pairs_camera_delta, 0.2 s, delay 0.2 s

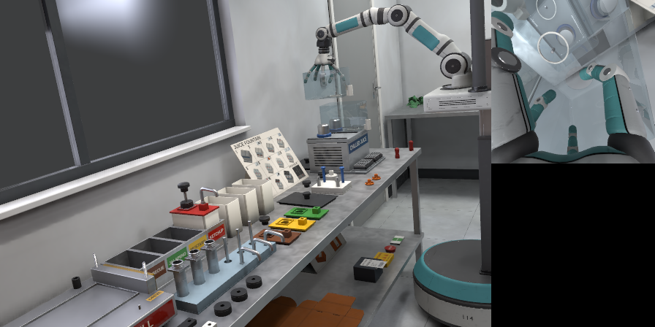R 431 -452 2522, 5 96 27, -83 -11 54, 158, tips 0 -114 132, 33 -15 146, 60 83 140, -61 82 139, -35 -16 147. Base. Camera 616, -14 -97 -21

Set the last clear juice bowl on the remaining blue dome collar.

position x=+0 y=-1 z=-1 rotation rx=+0.0 ry=+0.0 rz=-0.1 thumb thumb_x=+0 thumb_y=-8 thumb_z=-8 index index_x=+14 index_y=+1 index_z=+1 middle middle_x=+11 middle_y=+11 middle_z=-11 ring ring_x=-11 ring_y=+11 ring_z=-11 little little_x=-14 little_y=+0 little_z=+0 | base forward=-1 left=+105 turn_left=+0.1
